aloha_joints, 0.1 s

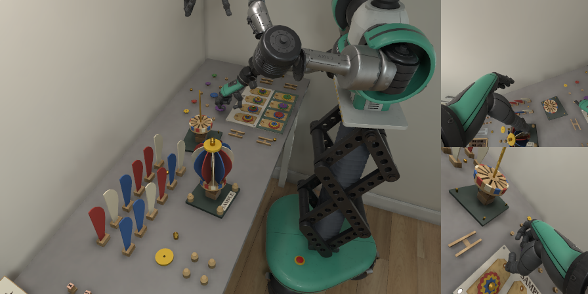R joints -2 18 -13 105 13 -62 10, 446 -187 57, -2 3 -100, 99 13 -1, 18, tips 17 23 106, 17 70 108, 6 44 74, -10 40 66, -21 39 60. L joints 98 14 -61 87 59 -107 61, 499 -15 542, 0 0 -100, -100 0 0, 96, tips 15 12 123, 21 -106 124, 4 -106 125, -13 -107 122, -28 -104 102. Torso joints 373. Base. Camera 343 1046 975, 8 -73 -68, -99 -12 0
[1.718, 0.243, -1.069, 1.522, 1.024, -1.865, 1.066, 1.00, 0.015, 0.012, 0.123, 0.021, -0.106, 0.124, 0.004, -0.106, 0.125, -0.013, -0.107, 0.122, -0.028, -0.104, 0.102, -0.033, 0.316, -0.218, 1.840, 0.221, -1.079, 0.178, 0.19, 0.017, 0.023, 0.106, 0.017, 0.070, 0.108, 0.006, 0.044, 0.074, -0.010, 0.040, 0.066, -0.021, 0.039, 0.060, 0.373, 0.000, 0.000, 0.000]

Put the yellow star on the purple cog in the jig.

[1.717, 0.244, -1.068, 1.522, 1.025, -1.865, 1.066, 1.00, 0.015, 0.012, 0.123, 0.021, -0.106, 0.124, 0.004, -0.106, 0.125, -0.013, -0.107, 0.122, -0.028, -0.104, 0.102, 0.140, 0.269, -0.231, 1.645, 0.203, -1.060, 0.179, 0.19, 0.017, 0.023, 0.106, 0.017, 0.070, 0.108, 0.006, 0.044, 0.074, -0.010, 0.040, 0.066, -0.022, 0.039, 0.059, 0.373, 0.000, 0.000, 0.000]
